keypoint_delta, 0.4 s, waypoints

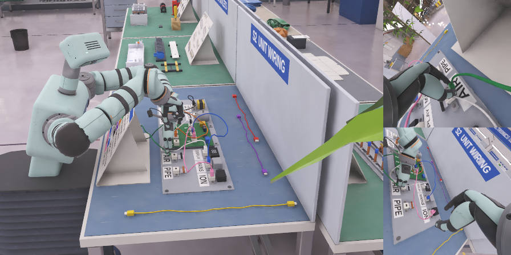R -67 606 1354, 4 100 2, 76 -4 65, 19, tips 13 17 105, 13 61 105, 5 36 62. L -107 824 1574, 0 100 0, -9 0 100, 5, tips 14 -27 104, 13 -51 106, 5 -38 55. Base. Camera 1660, -1 42 91, 100 2 0

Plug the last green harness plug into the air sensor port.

R500500500503499503496500497t500500500i500500500m500500499 L515494501498500493498500503t501493498i501509498m500500500 B500500500
